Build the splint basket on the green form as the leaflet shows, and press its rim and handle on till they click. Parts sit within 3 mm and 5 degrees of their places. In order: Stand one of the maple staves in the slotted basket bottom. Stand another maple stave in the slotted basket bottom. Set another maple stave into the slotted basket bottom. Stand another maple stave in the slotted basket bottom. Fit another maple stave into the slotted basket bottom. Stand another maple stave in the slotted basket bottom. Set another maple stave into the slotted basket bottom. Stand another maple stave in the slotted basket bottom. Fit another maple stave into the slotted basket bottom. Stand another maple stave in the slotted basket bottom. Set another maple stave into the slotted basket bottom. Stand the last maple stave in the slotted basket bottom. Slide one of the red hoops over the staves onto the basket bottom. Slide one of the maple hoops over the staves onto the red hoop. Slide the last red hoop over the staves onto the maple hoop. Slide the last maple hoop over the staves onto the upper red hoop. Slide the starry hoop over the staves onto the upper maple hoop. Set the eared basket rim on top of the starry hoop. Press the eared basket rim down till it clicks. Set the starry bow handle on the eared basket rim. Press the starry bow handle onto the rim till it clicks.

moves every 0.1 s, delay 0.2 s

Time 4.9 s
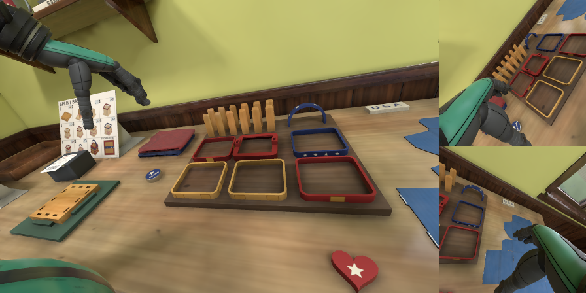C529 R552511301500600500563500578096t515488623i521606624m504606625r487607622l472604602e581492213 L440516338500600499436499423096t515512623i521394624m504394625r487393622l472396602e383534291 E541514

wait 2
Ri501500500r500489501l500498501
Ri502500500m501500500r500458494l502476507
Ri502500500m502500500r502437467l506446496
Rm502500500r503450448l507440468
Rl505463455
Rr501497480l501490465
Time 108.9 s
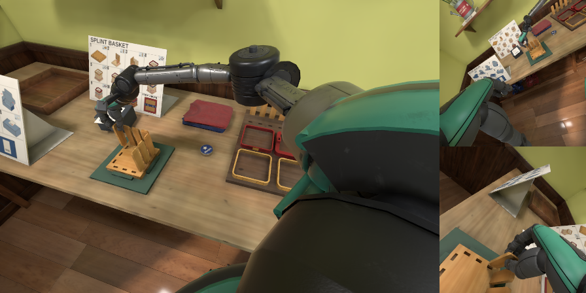C547 R410607370495600503404494527003t515536625i524555626m507554625r490542556l478541551e515541339 L355520212500600499491499400096t515512623i521394624m504394625r487393622l472396602e398524147 E456545

R499505500498497497500t501518493m499491496r500501500
R500505500
R500505499
R500506500
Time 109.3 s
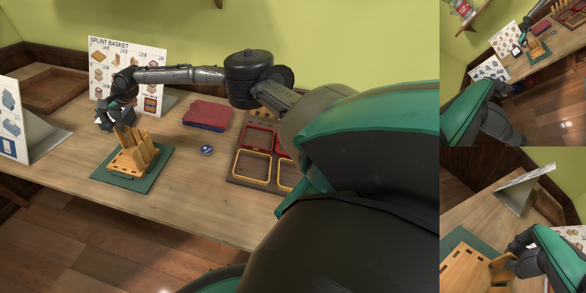C547 R410608370498600500403498523003t515536625i524555625m507554626r490542556l478541551e512543337 L355520212500600499491499400096t515512623i521394624m504394625r487393622l472396602e398524147 E456545

R500506500
R500506500
R500504500
hold
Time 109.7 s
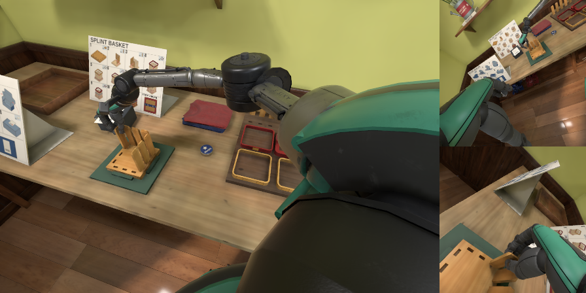C547 R410611370499600500403499523003t514537624i524555626m507554626r490543556l478541551e511544337 L355520212500600499491499400096t515512623i521394624m504394625r487393622l472396602e398524147 E456545

hold
Rt501509498i499495499m499495498
Rt501500500i500500501m500499500
Rt500499500i500501500m500501500
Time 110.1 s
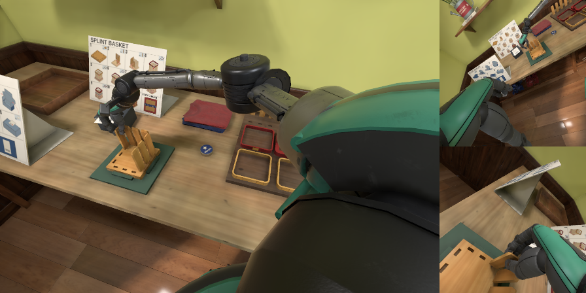C547 R409612370498600500403498523003t514537624i524555626m506554626r490543556l478541551e511545337 L355520212500600499491499400096t515512623i521394624m504394625r487393622l472396602e398524147 E456545

Rt500499499i500502499m500502499
Rt500499499i500503499m500503499
Rt500498500i500503500m500503500
Rt500495500i500506500m500507500r500498503l500500502
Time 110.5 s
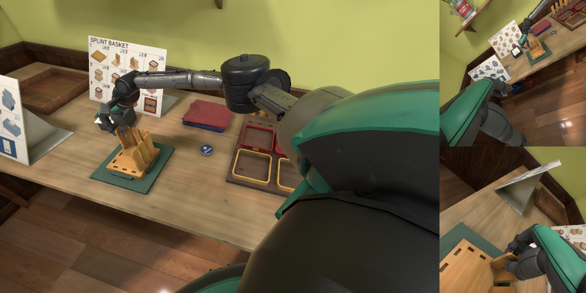C547 R410612370499600500403499523007t514534624i524556626m506556625r490543556l478541551e511545337 L355520212500600499491499400096t515512623i521394624m504394625r487393622l472396602e398524147 E456545

Rt500497500m500505500r500497504l500499503
Rt501499500i500503500r500497504l501498506
Rr500499505l500499504
R500493500t500499500i500502500m500502500r500500504l500500503
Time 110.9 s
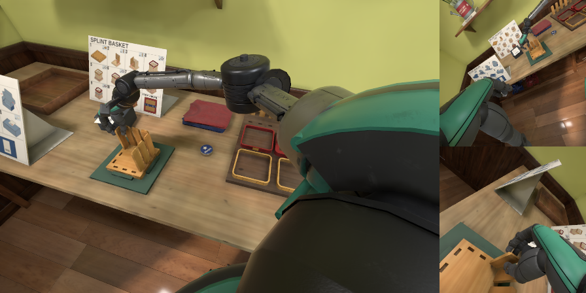C547 R410612370499600500403499523017t514530624i524562625m506562625r490540559l478541553e511545337 L355520212500600499491499400096t515512623i521394624m504394625r487393622l472396602e398524147 E456545

R500482500r500501503l500500502e502488503
R507471502499502500500r500500502
R519466505499505500500t500499500r500500502l500500502
R533472510500508500500
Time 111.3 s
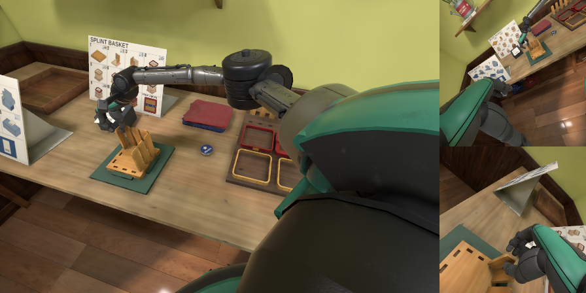C547 R410607370499600500403499523019t515530624i524564625m506564625r490540564l478540558e511543337 L355520212500600499491499400096t515512623i521394624m504394625r487393622l472396602e398524147 E456545

R546486514500511500500l501500501
R553497515499513500500l501499501e547489507
R554501515499514500500
R553501515500514499500
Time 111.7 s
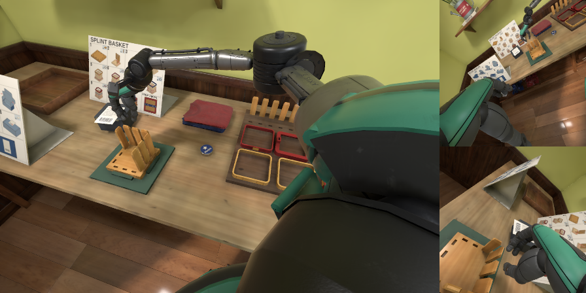C547 R425598375498600500407498536020t515529624i524564625m506564625r490540566l479540559e525536341 L355520212500600499491499400096t515512623i521394624m504394625r487393622l472396602e398524147 E456545

R554501515500514499500
R554500516499514499500
R554501516499514500500
R554501516500514500500
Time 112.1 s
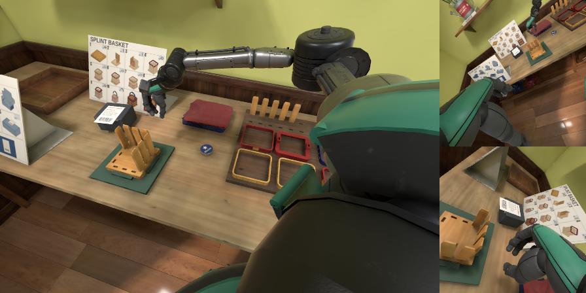C547 R448599381498600500416499554020t515529624i524564625m506564625r490540566l479539560e545533341 L355520212500600499491499400096t515512623i521394624m504394625r487393622l472396602e398524147 E456545

R554501515500514499500
R553501515500514499500
R553501516499514499500
R554501516499514500500
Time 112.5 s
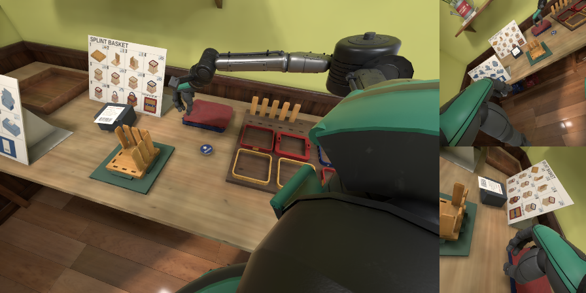C547 R470599388499600500429499570020t515529624i524564625m506564625r490540566l479539560e562534336 L355520212500600499491499400096t515512623i521394624m504394625r487393622l472396602e398524147 E456545

R554500516500514500500
R553501515500514499500
R553501515500514499500
R554501516500514499500
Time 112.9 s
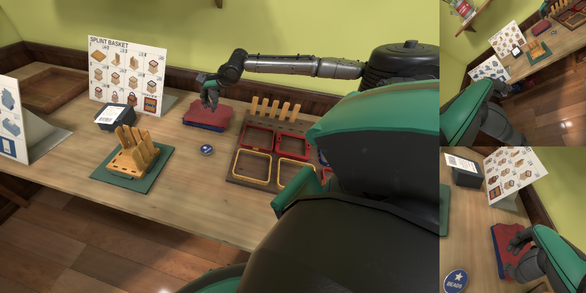C547 R493599395498600500445499583020t515529624i524564625m506564625r490540566l479539560e576534329 L355520212500600499491499400096t515512623i521394624m504394625r487393622l472396602e398524147 E456545

R554501516500514500500
R554500516500514500500
R554500515500514499500e514501485
R553501515500514499500e513504486 Le500501500
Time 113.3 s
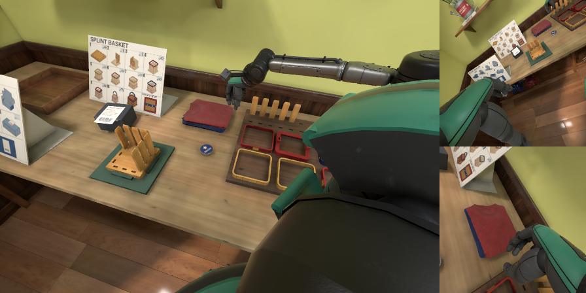C547 R515600401499600500463499593020t515529624i524564625m506564625r490540566l479539560e585534322 L355520212500600499491499400096t515512623i521394624m504394625r487393622l472396602e398524147 E456545

R553502516500514500500
R553500516500514500500
R554501515500514499500
R554500516500514499500
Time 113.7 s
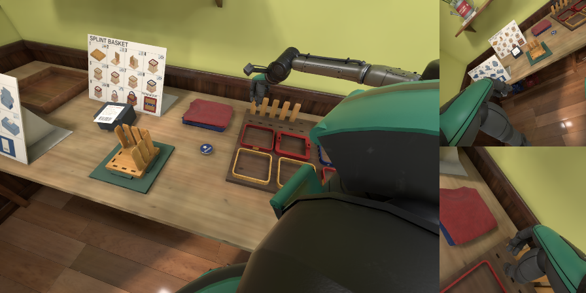C547 R538600408499600500483500598020t515529624i524564625m506564625r490540566l479539560e591534316 L355519212500600499491499400096t515512623i521394624m504394625r487393622l472396602e398523147 E456545

R553500516500514500500
R553500516500514500500
R554501515500514499500
R553502515500514499500
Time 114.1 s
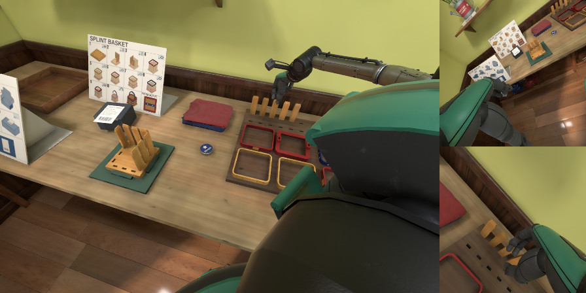C547 R560600415499600500503500600020t515529624i524564625m506564625r490540566l479539560e593534313 L355520212500600499491499400096t515512623i521394624m504394625r487393622l472396602e398523147 E456545

R550504515500514499500
R540509512500511499500
R525516507501506499500
R511516503501503500500
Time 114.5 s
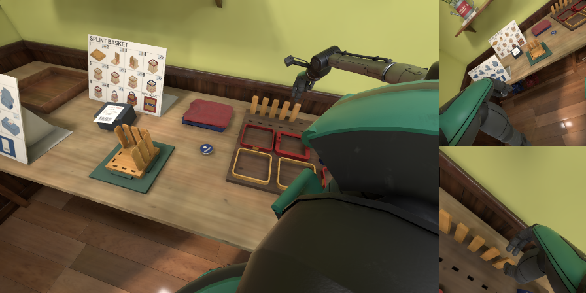C547 R582601421500600499523501597020t515529624i524564625m506564625r490540566l479539560e592534315 L355519212500600499491499400096t515512623i521394624m504394625r487393622l472396602e398523147 E456545

R503509501
hold
hold
hold
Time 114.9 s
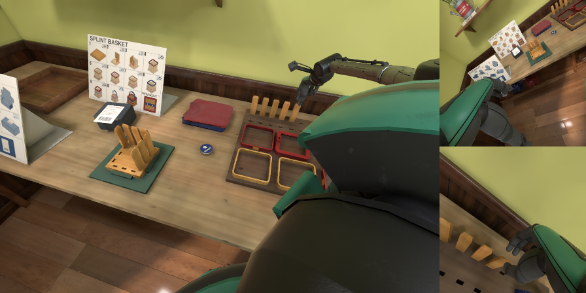C547 R586607422499600500527500596020t515529624i524564625m506564625r490540566l479539560e590534317 L355520212500600499491499400096t515512623i521394624m504394625r487393622l472396602e398523147 E456545

hold
R500508500
R500515500
R499519500500499500500
R500517500
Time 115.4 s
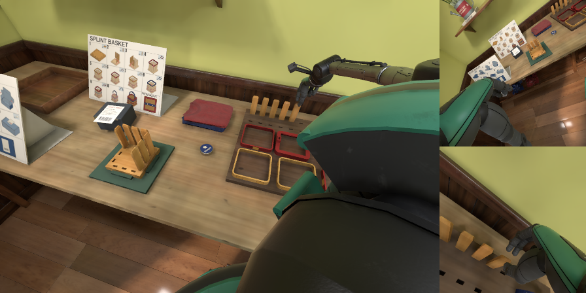C547 R586609422500600500527500596020t515529624i524564625m506564625r490540566l479539560e590534317 L355520212500600499491499400096t515512623i521394624m504394625r487393622l472396602e398523147 E456545

R501511499
R500504500
hold
Rt500503500i500497500m500497500
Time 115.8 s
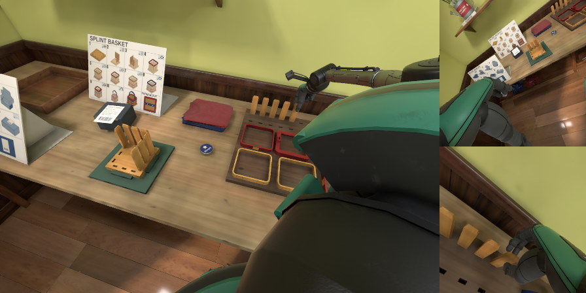C547 R586615422500600500526500597020t515529624i524564625m506564625r490540566l479539560e588535319 L355519212500600499491499400096t515512623i521394624m504394625r487393622l472396602e398523147 E456545

Rt500505500i500495500m500495500
Ri500495500m500495500
Rt500504500i500494500m500495500
Rt500504500i500495500m500495500
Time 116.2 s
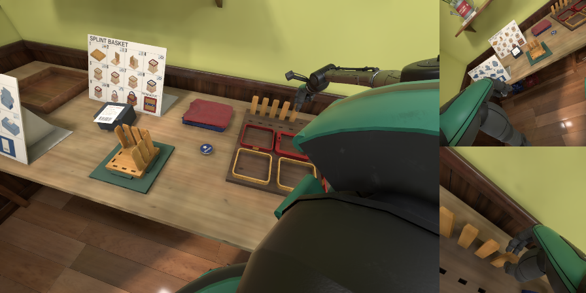C547 R586615422500600500526500597013t515533624i524561626m506561625r490540566l479539560e588535320 L355520212500600499491499400096t515512623i521394624m504394625r487393622l472396602e398523147 E456545

Rt500504500i500494500m500495500
Rt501500500i500494500m500494500
Rt501504499i499498499m500498499
Rt501512496i498496497m499496497r500500498l500500498
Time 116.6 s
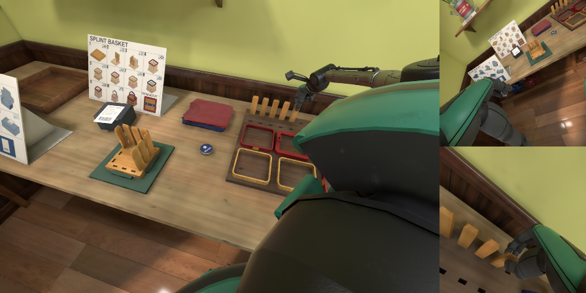C547 R586615422500600500526500597005t515535625i524555626m506556626r490540566l479539560e588535319 L355520212500600499491499400096t515512623i521394624m504394625r487393622l472396602e398523147 E456545

Rt502519493i498495497m499495496r500500497
R500498500t502518493i498493497m499493496r500500497l501500497
R500491500i498491497r500500497
R499482498t501516494m500492496r500500497l501501497
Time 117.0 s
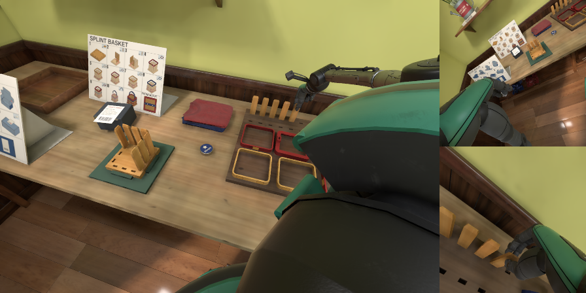C547 R586615422500600500526500597003t515537624i524555625m506555625r490540564l479539558e588535319 L355520212500600499491499400096t515512623i521394624m504394625r487393622l472396602e398523147 E456545

R497471492r500500497
R494464485r500500497l500500498
R484469475500497500500r500500497l500500498
R472479468500494500500
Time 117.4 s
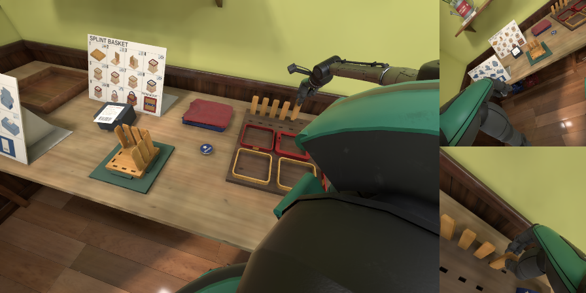C547 R585606420500600500526500597003t515537624i523555626m506555625r490540560l479540555e591534316 L355520212500600499491499400096t515512623i521394624m504394625r487393622l472396602e398523147 E456545

R461490467499491500500r500501498l500501498e515500477
R454497470499489500500
R450501472499487500500
R450502472499487500500r499501499l500501499
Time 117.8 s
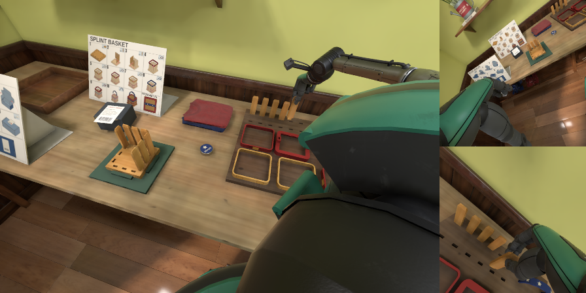C547 R573598408500600501517499599003t515537624i523555626m507555625r491540557l479540552e598532306 L355520212500600499491499400096t515512623i521394624m504394625r487393622l472396602e398523148 E456545

R450501472500487501500
R450501472500487501500
R451501472499487500500r500502499e501502499
R452501472499488500500
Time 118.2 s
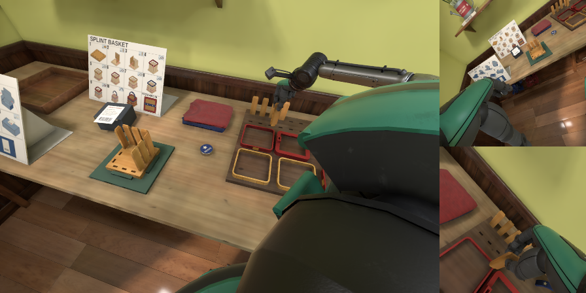C547 R552599396500600501499499600003t515537624i523555626m507555625r490541556l478541551e600532302 L355520212500600499491499400096t515512623i521394624m504394625r487393622l472396602e398523147 E456545

R451501473499488501500
R451500473500487501500
R451500472500487500500
R451500472500487500500
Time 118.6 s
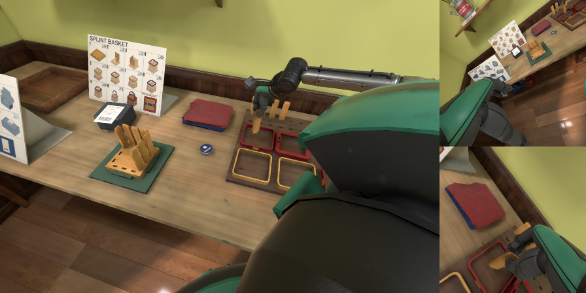C547 R532599384500600501481500598003t515537624i523555626m507555625r490543556l478541551e600532303 L355519212500600499491499400096t515512623i521394624m504394625r487393622l472396602e398523147 E456545

R451500473500487500500
R452500473500488500500
R452500473500488500500
R451501472499488501500
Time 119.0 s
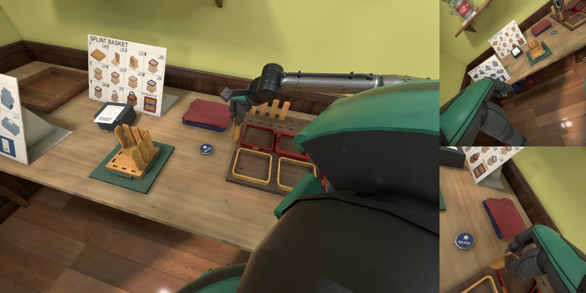C547 R512599373501600501463499593003t515537624i523555626m507555625r490543556l478541551e596532309 L355520212500600499491499400096t515512623i521394624m504394625r487393622l472396602e398523147 E456545

R451501472499487501500
R451500472500487501500
R452500473500487500500
R452500473500488500500
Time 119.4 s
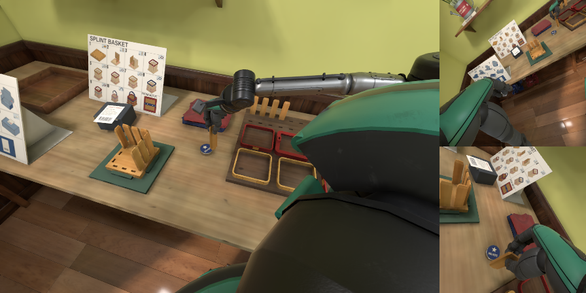C547 R491599361500600501447499585003t515537624i523555626m507555625r490543556l478541551e588533319 L355520212500600499491499400096t515512623i521394624m504394625r487393622l472396602e398523147 E456545

R452500473500488500500e464503526
R451500472500488500500
R451499473500487500500
R451501472500487501500
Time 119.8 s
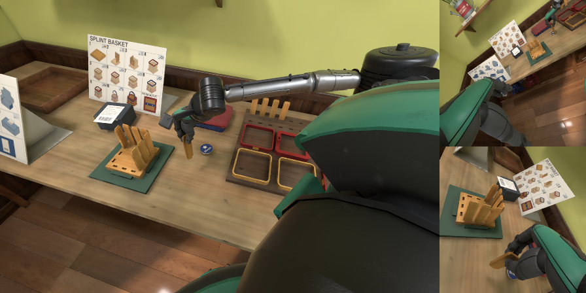C547 R471599349500600501432499574003t515537624i523555626m507555625r490543556l478541551e575536330 L355520212500600499491499400096t515512623i521394624m504394625r487393622l472396602e398523147 E456545

R451500475500487501500
R450500477500487501500
R448500480500487500500e449502510
R447500484500487500500e449499507
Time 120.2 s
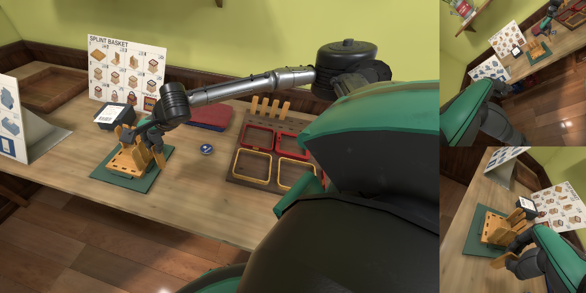C547 R450599338500600501420499560003t515537624i523555626m507555625r490543556l478541551e556537339 L355520212500600499491499400096t515512623i521394624m504394625r487393622l472396602e398523147 E456545

R446499492501487501500e451499503
R446500499501487501500
R446500509500487501500
R450501517500488501500t501515495
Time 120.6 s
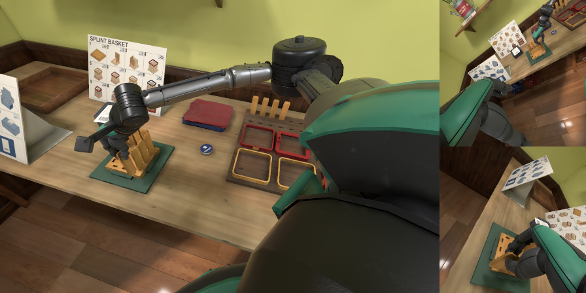C547 R428600333500600502410499543003t515537624i523555626m507555625r490543556l478541551e535538342 L355520212500600499491499400096t515512623i521394624m504394625r487393622l472396602e398523147 E456545

R461501525500491501500
R474503530500494501500
R488505533501497501500
R497505535501498501500e495502499
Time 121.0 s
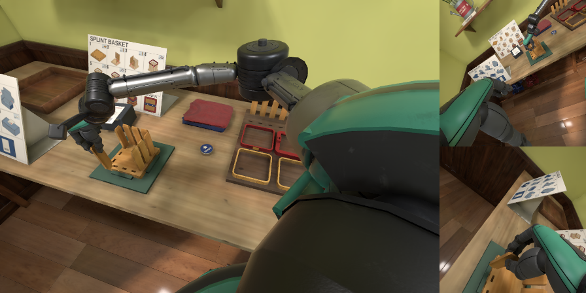C547 R409600340500600501404500529003t515537624i523555626m507555625r490543556l478541551e518539340 L355520212500600499491499400096t515512623i521394624m504394625r487393622l472396602e398523147 E456545

R501505536e498501499
R502506534
R502508527
R502511520
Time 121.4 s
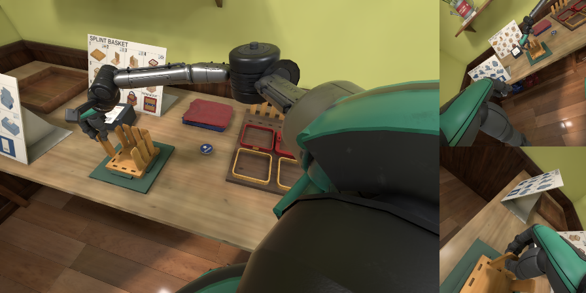C547 R407603354499600501404499526003t515537624i523555626m507555625r490543556l478541551e514540338 L355520212500600499491499400096t515512623i521394624m504394625r487393622l472396602e398523147 E456545

R501508511
hold
R501500500
hold
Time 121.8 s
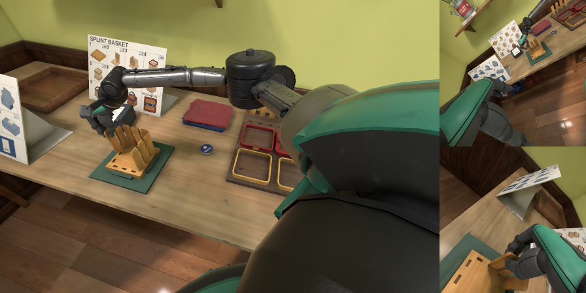C547 R407606361499600501404499526003t515537624i523555626m507555625r490543556l478541551e513543338 L355520212500600499491499400096t515512623i521394624m504394625r487393622l472396602e398523147 E456545

hold
hold
R500501500500501500500
R501503500499501501500
R501505500499501502500
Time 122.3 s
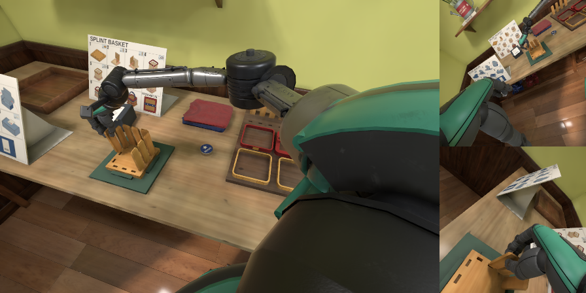C547 R407606361499600502404499527003t515537624i523555626m507555625r490543556l478541551e513543338 L355520212500600499491499400096t515512623i521394624m504394625r487393622l472396602e398523147 E456545

R501505501499501502500
R500505500
R500505500
R500506500
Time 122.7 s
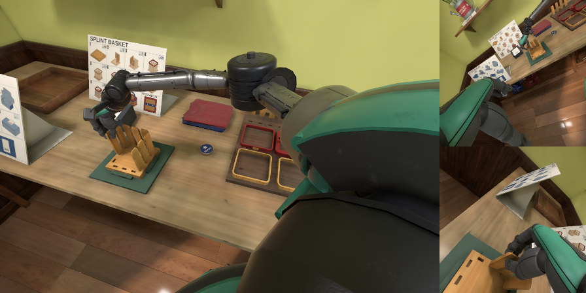C547 R407608361497600500404497528003t515537624i523555626m507555625r490543556l478541551e514544338 L355520212500600499491499400096t515512623i521394624m504394625r487393622l472396602e398523147 E456545

R500506500
R501506500
R501504500
hold
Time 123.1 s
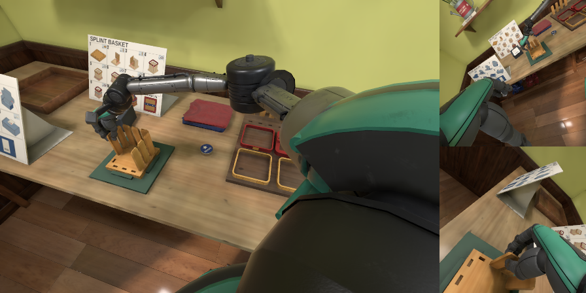C547 R407611361497600500404497528003t515537624i523555626m507555625r490543556l478541551e513545338 L355520212500600499491499400096t515512623i521394624m504394625r487393622l472396602e398523147 E456545

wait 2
Rt500510497i499495498m499495498
Rt500502500i500499500m500499500
Rt500499500i500501500m500501500
Rt500499500i500502500m500502500
Rt500499500i500502500m500502500
Rt500498500i500503500m500503500
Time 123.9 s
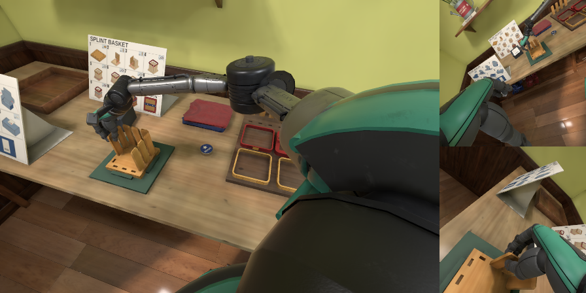C547 R408611361497600500404497528005t514535625i524556626m506556626r490543556l478541551e513546338 L355520212500600499491499400096t515512623i521394624m504394625r487393622l472396602e398523147 E456545

Rt500496500i500506500m500505500r500499502l500499502
Rr500497503l501497503
Rt501498500i500503500r500498506l500498505
Rt501500500r500499504l500499503
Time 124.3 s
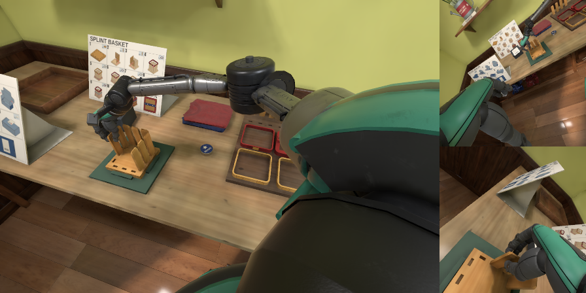C547 R408612361497600500404497528012t514533624i524559626m506560625r490543556l478541552e513546337 L355520212500600499491499400096t515512623i521394624m504394625r487393622l472396602e398523147 E456545

R500496500t501498500i500502500m500502500l500500502
R500486500t500498500m500502500r500500502l501500502
R503474501500501501500
R513465504500504501500r500500502
